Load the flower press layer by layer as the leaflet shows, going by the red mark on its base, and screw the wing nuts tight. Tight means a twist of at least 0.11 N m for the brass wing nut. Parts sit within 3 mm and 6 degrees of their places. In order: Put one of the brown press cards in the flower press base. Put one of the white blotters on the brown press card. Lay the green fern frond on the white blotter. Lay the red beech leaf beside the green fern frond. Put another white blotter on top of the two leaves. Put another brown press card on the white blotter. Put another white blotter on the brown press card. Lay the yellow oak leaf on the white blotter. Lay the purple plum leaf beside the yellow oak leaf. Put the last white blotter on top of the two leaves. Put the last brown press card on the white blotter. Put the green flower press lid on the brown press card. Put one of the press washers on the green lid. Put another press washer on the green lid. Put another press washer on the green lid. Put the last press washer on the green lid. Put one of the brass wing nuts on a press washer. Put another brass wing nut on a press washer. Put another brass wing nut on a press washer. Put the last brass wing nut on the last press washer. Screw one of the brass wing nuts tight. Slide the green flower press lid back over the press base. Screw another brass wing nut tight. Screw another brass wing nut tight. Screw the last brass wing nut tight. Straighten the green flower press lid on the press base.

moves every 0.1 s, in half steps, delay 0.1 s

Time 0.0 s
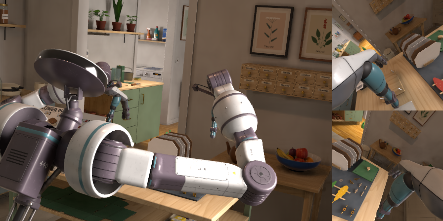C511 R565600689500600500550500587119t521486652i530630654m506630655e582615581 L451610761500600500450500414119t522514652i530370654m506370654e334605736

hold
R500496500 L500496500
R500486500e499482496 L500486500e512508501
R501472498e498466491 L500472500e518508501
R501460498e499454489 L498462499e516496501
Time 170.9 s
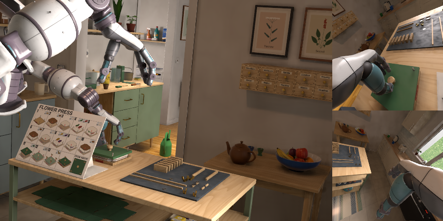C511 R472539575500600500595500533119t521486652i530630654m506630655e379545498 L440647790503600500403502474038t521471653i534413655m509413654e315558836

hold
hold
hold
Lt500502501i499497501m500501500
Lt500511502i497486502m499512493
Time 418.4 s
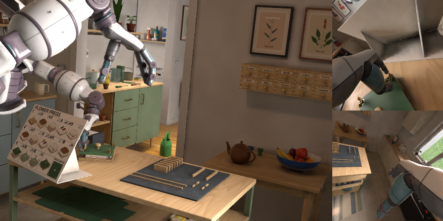C511 R473539575500600500595500533119t521486652i530630654m506630655e379544498 L407654778500600499516501599019t521470654i522414655m508446593e319557836

Li501506500
Lt500495500i501506500
Lt500495500i500506500
Lt500495500i500506500
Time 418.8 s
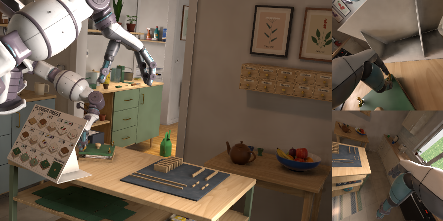C511 R473539575500600500595500533119t521486652i530630654m506630655e379544498 L407654778500600499516501599008t522463654i524422655m508446593e319557836

Lt500495500i500506500
Lt500495500i501506500
Lt500495500i501506500
Lt499495500i500501500
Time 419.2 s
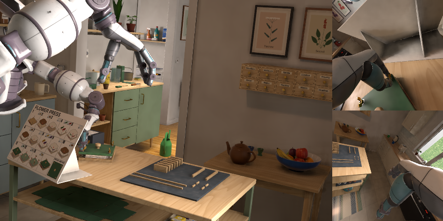C511 R473539575500600500595500533119t521486652i530630654m506630655e379544498 L407653778500600499516501599000t522457654i524428656m508446593e319557836

Lt500497499i501505499m500500499
Lt500494497i501508497m501500497
Lt501491496i502512496m501501496
Lt501491497m500500496
Lm500500496
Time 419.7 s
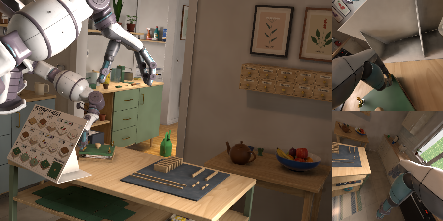C511 R473539575500600500595500533119t521486652i530630654m506630655e379544498 L407653778500600499516501599000t522456653i524429655m509446590e319557836

Lm500500496
Lt500495499i501508498m500500496
Lt500496499i501507498m500500496
hold
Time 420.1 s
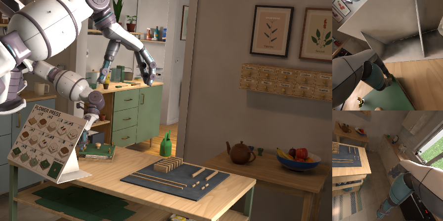C511 R473539575500600500595500533119t521486652i530630654m506630655e379544498 L407653778500600499516501599000t522455653i524429655m509446585e319557836

L502502501500510500500
L504500501500524500500e530490503
L504500501500532500500
L504502501500536500500
